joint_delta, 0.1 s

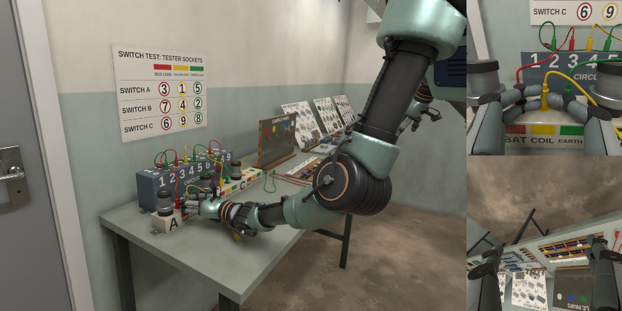R joints -3 11 138 1 -110 -92, 427 -293 224, 42 -15 -89, -5 98 -19, 126, tips 0 -75 146, 12 74 147, -12 74 147. L joints -4 19 62 60 36 56, 535 517 62, 86 52 -1, 52 -86 -4, 5, tips 0 11 130, 12 -10 132, -12 -10 132. Torso joints 822. Base. Camera -227 696 420, 88 -39 -28, -40 -91 1

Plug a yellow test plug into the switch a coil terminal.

R501498498498501498500 L507500491492502512503t500504499i500496498m500496498 B500500500
